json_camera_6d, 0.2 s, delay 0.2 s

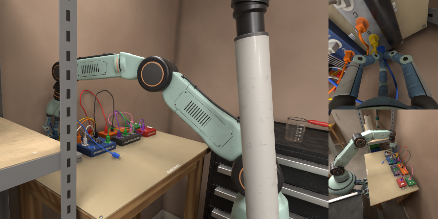R -418 98 837, -31 91 27, -95 -31 -3, 2, tips 0 -8 145, 8 4 145, -8 4 145. Base. Camera 356, 8 -98 -19
{"arm": {"position": [-0.418, 0.098, 0.837], "rotation": [-0.057, 0.266, -0.962, -0.950, -0.311, -0.029], "gripper": 0.002, "thumb": [0.000, -0.008, 0.145], "index": [0.008, 0.004, 0.145], "middle": [-0.008, 0.004, 0.145]}, "base": [0.000, 0.000, 0.000]}

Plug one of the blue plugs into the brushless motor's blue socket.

{"arm": {"position": [-0.420, 0.111, 0.840], "rotation": [-0.057, 0.264, -0.963, -0.952, -0.305, -0.028], "gripper": 0.000, "thumb": [0.000, -0.006, 0.144], "index": [0.003, 0.001, 0.143], "middle": [-0.003, 0.002, 0.142]}, "base": [0.000, 0.000, 0.000]}
